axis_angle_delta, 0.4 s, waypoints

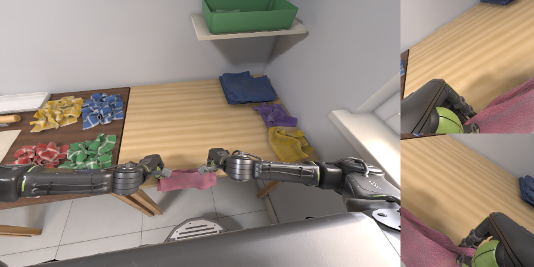R 352 -91 828, -4 18 -98, 100 6 -3, 2, tips 16 34 125, 23 51 126, 6 51 125, -13 47 122, -27 49 109. L 356 108 828, -6 -18 -98, -100 7 5, 4, tips 17 -30 125, 22 -50 126, 2 -49 126, -12 -47 122, -28 -49 109. Base. Head -8 54. Camera 95 -10 1431, 58 -8 -81, -14 -99 0

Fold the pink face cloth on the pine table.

right position: 3.8 -0.1 -0.3; rotation: -0.68 0.43 0.59 0.7; gripper: 0.0; thumb: 0.3 3.4 -1.5; index: -0.4 -2.0 -0.9; middle: 0.0 -1.0 -0.5; ring: 0.0 0.0 0.0; little: 0.0 0.0 0.0
left position: 3.8 0.0 -0.3; rotation: 0.11 0.99 -0.02 0.6; gripper: 0.0; thumb: 0.2 -3.4 -1.4; index: -0.3 1.9 -0.9; middle: 0.3 1.0 -0.5; ring: 0.0 0.0 0.0; little: 0.0 0.0 0.0
base: 0.0 0.0 0.0
